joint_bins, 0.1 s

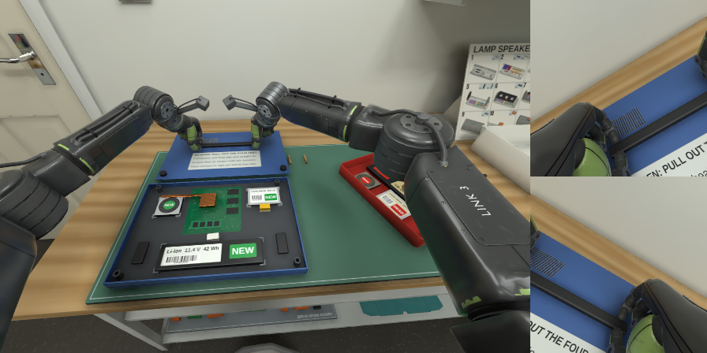R joints 94 13 -97 56 74 -57 56, 688 -47 798, -2 17 -98, 100 -6 -3, 4, tips 17 32 107, 18 58 108, 6 44 63, -10 41 56, -21 40 52. L joints 84 22 -75 57 67 -62 35, 695 126 799, -3 -17 -98, -100 6 2, 4, tips 18 -33 107, 18 -59 108, 6 -45 63, -10 -42 56, -22 -41 51. Torso joints 230. Base. Head -7 43. Camera 107 -10 1204, 72 -9 -68, -12 -99 0

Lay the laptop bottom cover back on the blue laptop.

134 132 128 137 125 127 133 0 128 128 128 128 128 128 128 128 128 128 128 128 128 128 128 136 132 121 135 131 129 133 0 128 128 128 128 128 128 128 128 128 128 128 128 128 128 128 126 128 128 128 128 128
